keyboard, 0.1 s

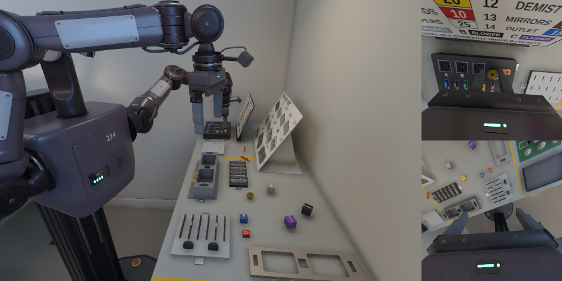R -7 181 498, 0 100 0, -37 0 -93, 110. L 83 467 1200, 7 100 0, -9 1 -100, 31. Base. Camera 536, -1 43 90, 100 2 0

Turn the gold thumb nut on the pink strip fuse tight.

L> f1 q2 j2
